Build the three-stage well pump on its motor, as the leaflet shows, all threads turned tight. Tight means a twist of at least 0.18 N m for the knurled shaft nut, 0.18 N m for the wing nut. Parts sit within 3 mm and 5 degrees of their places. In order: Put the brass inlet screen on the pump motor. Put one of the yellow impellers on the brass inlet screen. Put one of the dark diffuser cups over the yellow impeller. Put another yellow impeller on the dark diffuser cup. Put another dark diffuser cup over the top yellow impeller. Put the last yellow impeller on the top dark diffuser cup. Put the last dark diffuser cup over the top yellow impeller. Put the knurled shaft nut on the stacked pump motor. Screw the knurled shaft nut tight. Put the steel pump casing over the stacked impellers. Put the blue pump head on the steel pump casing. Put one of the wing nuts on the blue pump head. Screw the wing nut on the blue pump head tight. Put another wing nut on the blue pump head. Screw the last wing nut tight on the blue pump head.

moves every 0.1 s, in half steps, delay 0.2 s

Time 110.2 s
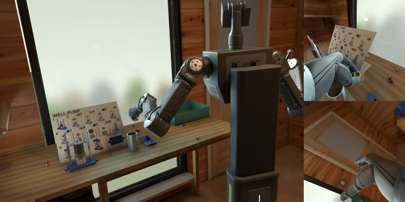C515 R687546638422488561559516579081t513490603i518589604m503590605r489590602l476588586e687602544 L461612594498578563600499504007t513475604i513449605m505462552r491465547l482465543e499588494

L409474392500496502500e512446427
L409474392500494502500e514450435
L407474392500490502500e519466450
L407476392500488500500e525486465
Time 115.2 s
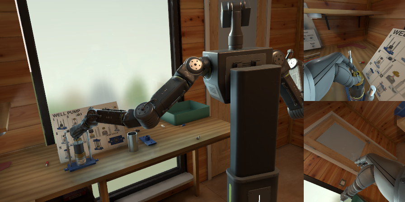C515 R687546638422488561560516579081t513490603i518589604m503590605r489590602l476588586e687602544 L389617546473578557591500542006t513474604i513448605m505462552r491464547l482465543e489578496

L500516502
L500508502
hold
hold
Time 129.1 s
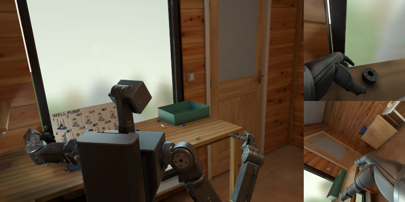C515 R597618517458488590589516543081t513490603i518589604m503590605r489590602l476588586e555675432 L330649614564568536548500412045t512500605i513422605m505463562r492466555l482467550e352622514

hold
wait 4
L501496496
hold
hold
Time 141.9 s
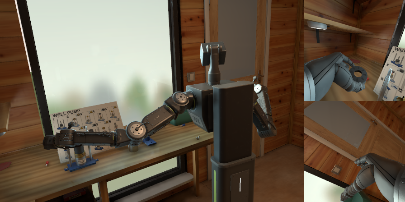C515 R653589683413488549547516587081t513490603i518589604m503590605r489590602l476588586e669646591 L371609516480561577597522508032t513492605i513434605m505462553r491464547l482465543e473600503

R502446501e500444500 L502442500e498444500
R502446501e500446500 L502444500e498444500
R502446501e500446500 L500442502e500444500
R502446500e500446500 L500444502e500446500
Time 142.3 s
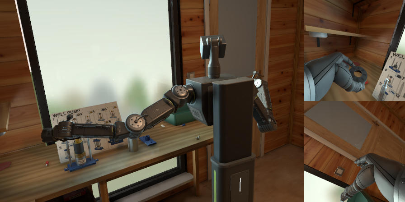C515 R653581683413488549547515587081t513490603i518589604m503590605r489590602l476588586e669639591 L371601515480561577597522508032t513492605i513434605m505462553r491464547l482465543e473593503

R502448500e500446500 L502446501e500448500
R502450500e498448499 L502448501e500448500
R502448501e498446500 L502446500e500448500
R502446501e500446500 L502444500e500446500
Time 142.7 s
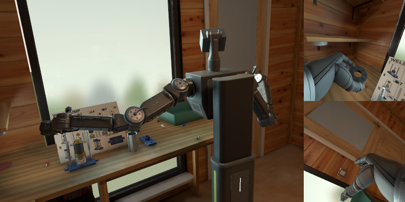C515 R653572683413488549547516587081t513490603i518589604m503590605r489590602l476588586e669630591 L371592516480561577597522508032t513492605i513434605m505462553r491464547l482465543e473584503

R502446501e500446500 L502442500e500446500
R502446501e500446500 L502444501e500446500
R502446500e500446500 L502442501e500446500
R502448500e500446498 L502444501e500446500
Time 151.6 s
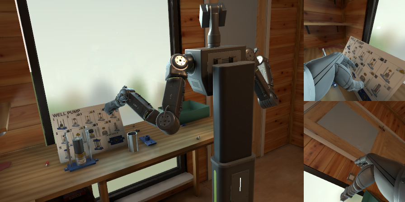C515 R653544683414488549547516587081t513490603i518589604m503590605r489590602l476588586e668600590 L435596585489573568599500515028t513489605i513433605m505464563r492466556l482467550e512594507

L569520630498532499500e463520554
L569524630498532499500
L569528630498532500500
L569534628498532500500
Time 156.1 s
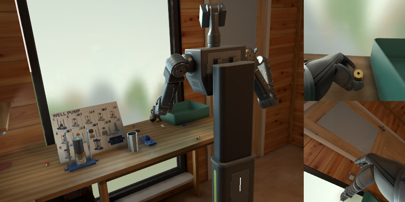C515 R653544684414488549547516587081t513490603i518589604m503590605r489590602l476588586e668600590 L501657698539578550579500439028t513489605i513433605m505463563r492466556l482467550e513595593

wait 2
Lt500493500i500505500
Lt500488500i500511500
Lt500488500i500512500
Lt500496499i500504499m500500499r500500499
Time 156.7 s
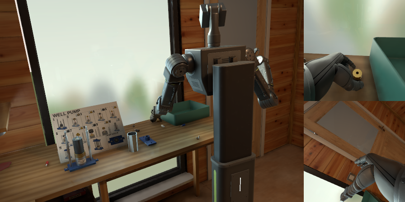C515 R653544684414488549547516587081t513490603i518589604m503590605r489590602l476588586e668600590 L501658699538578550579500439024t513486605i513436605m505464563r492466556l482467550e513595594

Lt501492498i501508498m500500498r500500498l500500498
Lt501488497i501511497m500500497l501500498
L500496498r500500497
L500490498m500500497l501500498
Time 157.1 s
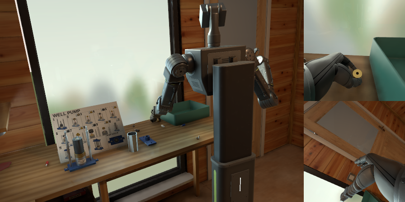C515 R653544684414488549547516587081t513490603i518589604m503590605r489590602l476588586e668600590 L501658699538578550579500439013t513479604i513443605m505463562r492466555l482467550e513595594

L497478497t501489497i502511497r500500498
L497460495m500500497r500500498l500500498
L493436487500498500500r500500498l500500498
L486408476500496500500
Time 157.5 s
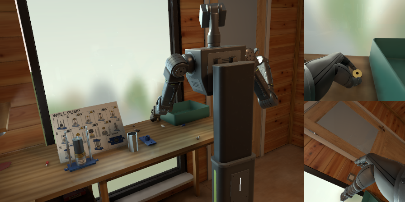C515 R653544684414488549547516587081t513490603i518589604m503590605r489590602l476588586e668600590 L501656699538578550579500439011t513477604i513443605m505463558r492466552l483467547e513596592

L476392458500492500500i501511497m500500497r500500498l500500498e455524432
L466384440500490500500e437518422
L458390424500488500500e436514418
L450398411500484500500m500499498r500499498l500499499e447512416
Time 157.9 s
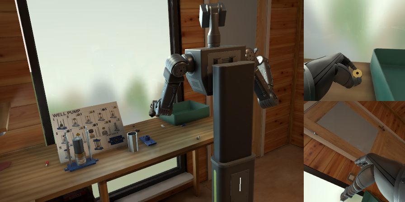C515 R653544684413488549547516587081t513490603i518589604m503590605r489590602l476588586e668600590 L498642695537578551581500442011t513477604i513443605m505463555r492466550l482467545e508600582

L442408401502482500500
L438416393502480500500
L435424390500480500500
L432430386500478500500
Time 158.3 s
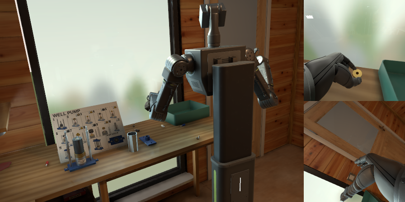C515 R653544684413488549547516587081t513490603i518589604m503590605r489590602l476588586e668600590 L490625681532578554586500449012t513477604i513443605m505462553r492466548l482466544e500602568

L428438385500478500500e463490410
L428444383500476500500e455482406
L427450381500476500500
L427452380500476500500
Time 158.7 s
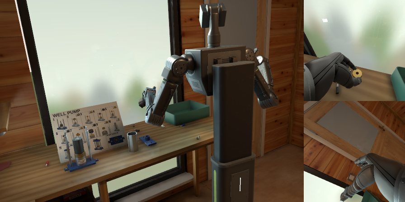C515 R653544684413488549547516587081t513490603i518589604m503590605r489590602l476588586e668600590 L480615665526578558591500459012t513477604i513443605m505462553r492466548l482466544e496602557

L425456380500476500500
L424458378498476500500
L424462378498476500500
L424464378500476500500e496466404
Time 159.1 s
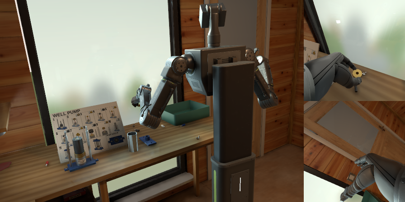C515 R653544684413488549547516587081t513490603i518589604m503590605r489590602l476588586e668600590 L468607646518577561596500471012t513477604i513443605m505462553r492465548l482466544e490599541

L422468377500474500500
L422470377500474500500
L422472377498474500500
L422474377498474500500
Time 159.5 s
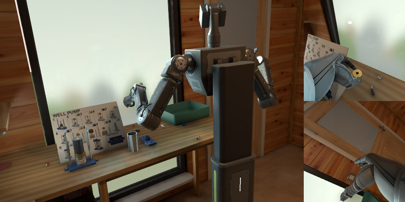C515 R653544684413488549547516587081t513490603i518589604m503590605r489590602l476588586e668600590 L456601627510577562599500484012t513477604i513443605m505462553r492465548l482466544e490594526

L420476377499474502500e529474432
L418478375500474502500e531474437
L418480375500474502500e530476444
L418484375500472500500e528480452
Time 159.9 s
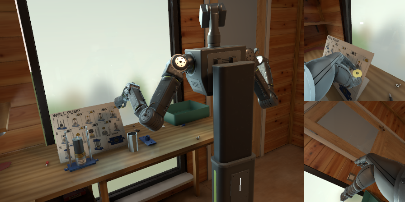C515 R653543683413488549547516587081t513490603i518589604m503590605r489590602l476588586e668600590 L441596605500578563600500500012t513477604i513443605m505462553r492465548l482466544e495588511

L416484376500472500500e526482461
L416488376500472500500e521482466
L414490376500472500500e516484472
L414494376500472500500e511484477
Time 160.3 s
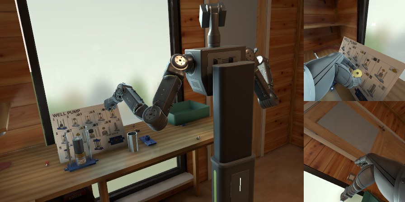C515 R653543683413488549547516587081t513490603i518589604m503590605r489590602l476588586e668600590 L428594585491578563599500514012t513477604i513443605m505462553r492465548l482466544e499585503

L412498379498472500500e504486483
L410504379499472502500e499486488
L407512384500472502500e490488494
L406520386500472502500
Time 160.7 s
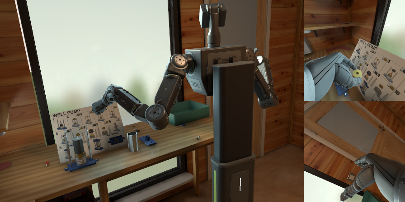C515 R653543683413488549547516587081t513490603i518589604m503590605r489590602l476588586e668600590 L416593568484578561596499526012t513477604i513443605m505462553r492465548l482466544e500583500

L407534402500472500500
L412552422498474500500
L425560452498480500500
L448558479
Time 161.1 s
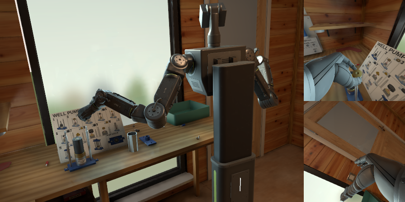C515 R653543683413488549547516587081t513490603i518589604m503590605r489590602l476588586e668600590 L399596549474578558591499542012t513477604i513443605m505462553r492465548l482466544e497581501

L469546497
L486526501500496502500
hold
hold
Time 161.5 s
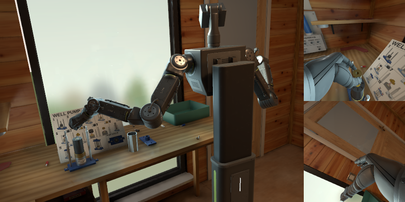C515 R653543683413488549547516587081t513490603i518589604m503590605r489590602l476588586e668600590 L390605545471578555588500547012t513477604i513443605m505462553r492465548l482466544e493583505

hold
hold
hold
hold
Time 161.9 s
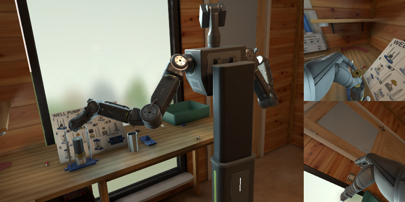C515 R653543683413488549547516587081t513490603i518589604m503590605r489590602l476588586e668600590 L389606545469577555588500548012t513477604i513443605m505462553r492465548l482466544e494583505

L502500501
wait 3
L502508500
L502516500
L502524500
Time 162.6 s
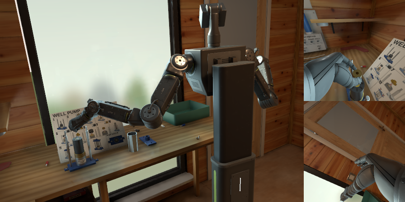C515 R653543683414488549547516587081t513490603i518589604m503590605r489590602l476588586e668600590 L390606545469577555588500548012t513477604i513443605m505462553r492465548l482466544e494583505

L500526500
L500528500
L502530500e503504503
L502528500
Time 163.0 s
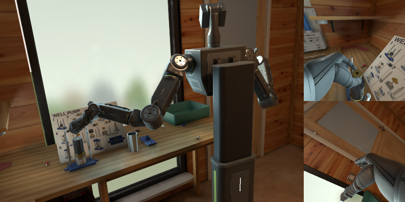C515 R653543683413488549547516587081t513490603i518589604m503590605r489590602l476588586e668600590 L390610546469577555588500548012t513477604i513443605m505462553r492465548l482466544e494584506

L502526500
L502522500
L502520500
hold
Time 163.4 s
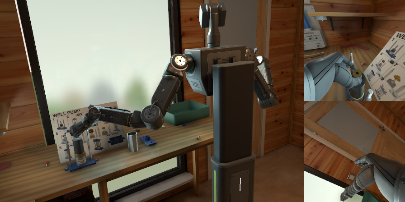C515 R653543683413488549547516587081t513490603i518589604m503590605r489590602l476588586e668600590 L390614545469577555588500548012t513477604i513443605m505462553r492465548l482466544e495585507

hold
hold
Lt501492498i501508498r500499499l500499499
Lt500497500i500503500r500499500l500499500
Lt500501500i500499500r500501500l500500501
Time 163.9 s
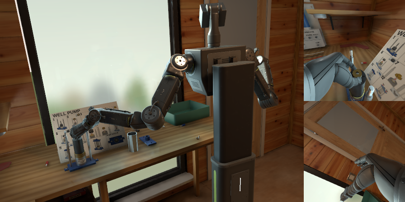C515 R653543683414488549547516587081t513490603i518589604m503590605r489590602l476588586e668600590 L390616545469577555588500548014t513478604i513441605m505462553r492466548l482465544e495586507

Lt500502500i500499500r500501500l500501501
Lt500502500i500498500l500501500
Lt500503500i500498500
L500500500i500498500
Lt500503500m500500502r500500501l501500501
Li500499500m500500505r500500503l501501502
Lt500502500i500499500m500502506r500501503l501501504
L502498500498500499500m500501506r500500505l500501503
L500498502488502493500m500500505
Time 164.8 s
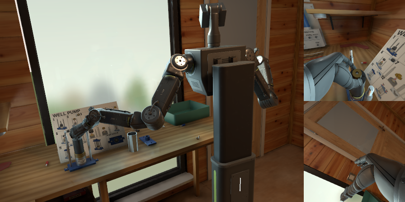C515 R653543683414488549547516587081t513490603i518589604m503590605r489590602l476588586e668600590 L390617545469578555588500548018t512482604i513439605m505463555r492466549l482466544e495586507

L499496502476506487500r500500503l500500501
L499496504467512483500m500500502l500500501
L497496505461514480500r500500502l500500501
L499496504459518481500l500500501
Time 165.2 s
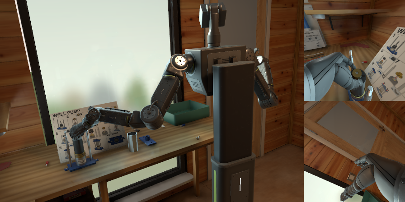C515 R653543683414488549547516587081t513490603i518589604m503590605r489590602l476588586e668600590 L390617546474583550589500547020t512483604i513438605m505463562r492466554l482467547e492583507

L497494505459522481500l500500501
L499494504459526483500l501500502
L499496504460528487500e456448498
L499496504463532490500
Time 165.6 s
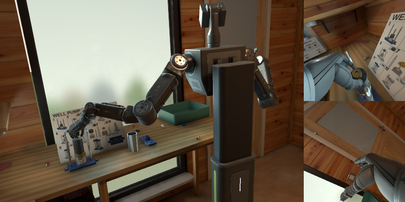C515 R653543683413488549547516587081t513490603i518589604m503590605r489590602l476588586e668600590 L390617546487594531593500537019t512483604i513438605m505464562r492466555l482467549e484576506

L499496504467536491500
L499496504472540494500
L501496504474544496500
L500498502479546499500
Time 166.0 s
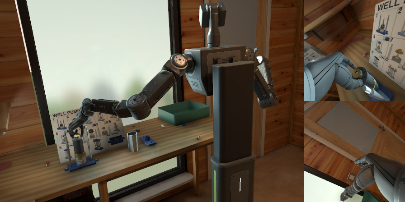C515 R653543683413488549547516587081t513490603i518589604m503590605r489590602l476588586e668599590 L389616546497599513598500519019t512483604i513438605m505464562r492466555l483467550e479569506

L500498502485546499500
L500496502492544502500
L500496502496540501500
L502498500498526500500
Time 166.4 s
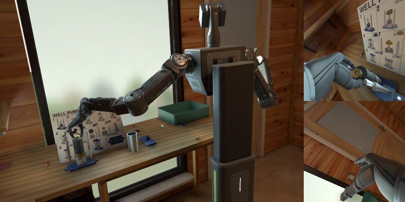C515 R653543683413488549547516587081t513490603i518589604m503590605r489590602l476588586e668599590 L389616546500600502600500497019t512483604i513438605m505464562r492466555l483467550e477566505

L502498500498514500500
hold
hold
hold
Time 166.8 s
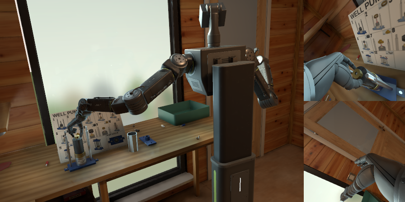C515 R653543683413488549547516587081t513490603i518589604m503590605r489590602l476588586e668599590 L389616546500600500598500479019t512483604i513438605m505464562r492466555l483467550e477564504

L520500508
L536500514
L547500516
L545498508
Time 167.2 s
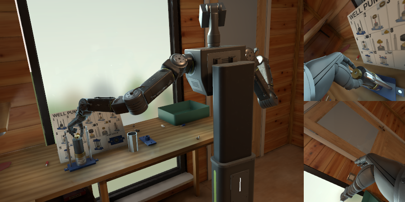C515 R653543683413488549547516587081t513490603i518589604m503590605r489590602l476588586e668599590 L391616547500600500598500479021t512483604i512435605m505464562r492466555l483467550e478565504

L539498493i500507499e533526484
L531498476i500510499e533524484
L518500461i499511499
L501500452i499510499
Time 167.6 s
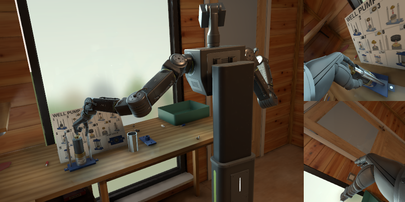C515 R653544684414488549547516587081t513490603i518589604m503590605r489590602l476588586e668600590 L397616548500600500598500478022t512483604i514433606m505464562r492466555l483467550e483568501

L481500453
L468502467i498500500
L463502490i498498500
L467500508i499496501
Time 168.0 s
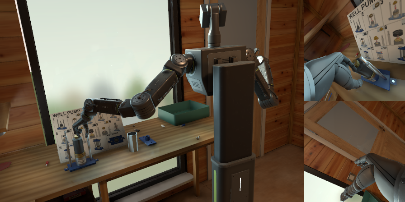C515 R653543683413488549547515587081t513490603i518589604m503590605r489590602l476588586e668600590 L396616541500600500598500479017t512483604i513444604m505464562r492466555l483467550e484568500

L479498525i500495501
L492496535
L508496541i500495500
L522498542i501499500
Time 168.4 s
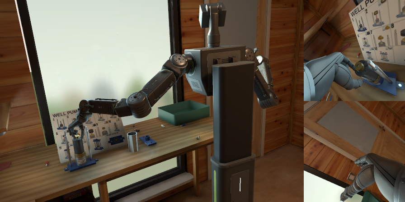C515 R653543683413488549547515587081t513490603i518589604m503590605r489590602l476588586e668600590 L392616543500600500598500480020t512483604i511437606m505464562r492466555l483467550e480567503

L534498531i502504500
L542498515
L539498491i502510499
L531498472i501511499
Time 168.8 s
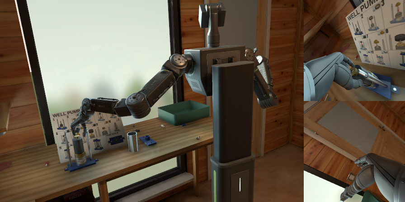C515 R652543683414488549547516587081t513490603i518589604m503590605r489590602l476588586e668600590 L394616548500600500598500479024t512483604i512430606m505464562r492466555l483467550e480568503

L513498460i500511499
L495500454i499509499
L478500458
L467500473i498499500
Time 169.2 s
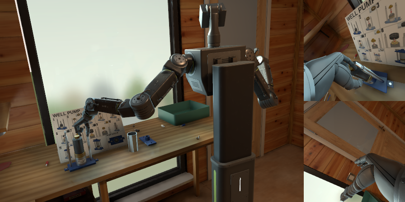C515 R653544684414488549547516587081t513490603i518589604m503590605r489590602l476588586e668600590 L398616544500600500598500479017t512483604i514443605m505464562r492466555l483467550e485569500

L464500494i498496500
L470500511500500500500i498495501e473488517
L482500527i499494501e477490516
L496498536i499493501
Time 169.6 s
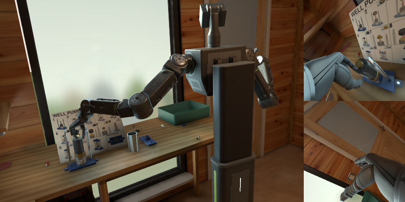C515 R653543683413488549547515587081t513490603i518589604m503590605r489590602l476588586e668600590 L393616541500600500598500479017t512483604i512443604m505464562r492466555l483467550e482568502

L510498543i500494501
L524498542
L535498529i502504500
L542498511i502507500
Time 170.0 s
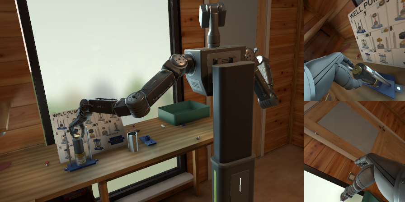C515 R652543683413488549547515587081t513490603i518589604m503590605r489590602l476588586e668600590 L392616546500600500598500479023t512483604i511430606m505464562r492466555l483467550e480567503

L538498489i502510499
L528498471i501511499
L511498458i500511499
L493500452i498509499
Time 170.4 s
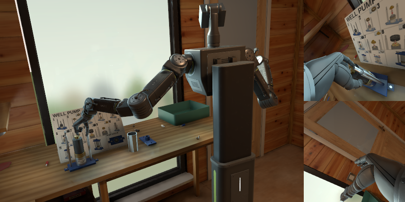C515 R653544684414488549547516587081t513490603i518589604m503590605r489590602l476588586e668600590 L397616548500600500598500478023t512483604i514432606m505464562r492466555l483467550e482568502

L476500458
L465502473
L464502496i499497500
L471500515i499495500
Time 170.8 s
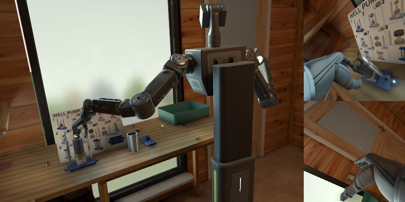C515 R653543683413488549547515587081t513490603i518589604m503590605r489590602l476588586e668600590 L395616541500600500598500479017t512483604i513444605m505464562r492466555l483467550e484568500

L484498530i499494501
L498496537i499493501
L514496542i500495501
L528498539i501500500e505502497
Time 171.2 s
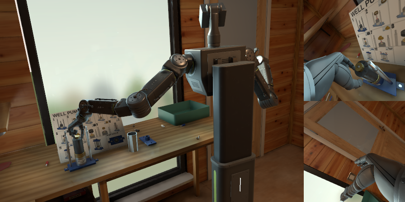C515 R653543683413488549547515587081t513490603i518589604m503590605r489590602l476588586e668600590 L391616543500600500598500479021t512483604i511436605m505464562r492466555l483467550e480567503

L538498524i502504500e515502486
L543498506i502508500
L536498486i502510499
L526498469i501512499
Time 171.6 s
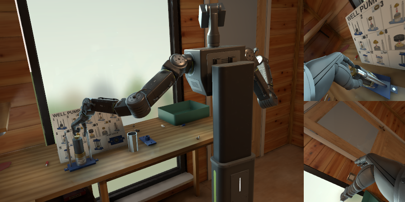C515 R653543684414488549547516587081t513490603i518589604m503590605r489590602l476588586e668600590 L395616549500600500598500479024t512483604i513430606m505464562r492466555l483467550e482568502

L508500457i500512499
L491500453
L474500459
L466500477i498499500
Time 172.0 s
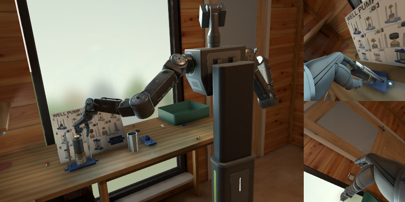C515 R653544684414488549547516587081t513490603i518589604m503590605r489590602l476588586e668600590 L398616544500600500598500478017t512483604i514444605m505464562r492466555l483467550e485568500

L467500498i498496500
L475498514i498495500
L485498516i499494501
Li500494501
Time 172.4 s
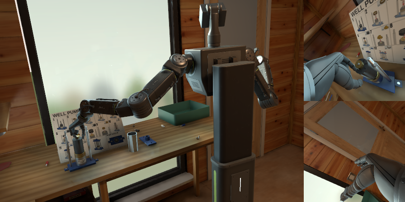C515 R653543683413488549547515587081t513490603i518589604m503590605r489590602l476588586e668600590 L392616541500600500598500479017t512483604i512443604m505464562r492466555l483467550e481567502

Li500495501
Li501497500
Li501499500
hold
